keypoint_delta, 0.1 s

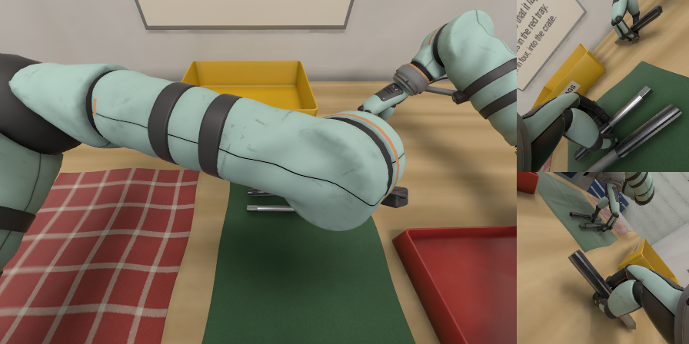R 245 287 350, -1 100 0, -99 -1 -16, 0, tips 12 37 101, 18 42 104, 3 40 103. L 61 285 191, 0 100 0, 9 0 -100, 23, tips 12 -21 105, 18 -57 106, 3 -57 105. Base. Head 0 28. Camera 298, 0 77 63, 100 0 0

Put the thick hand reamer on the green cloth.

R500499500t503510496i498490496m501497499 L500500500500500496499500505t500500500i500499500m500500500 B500500500
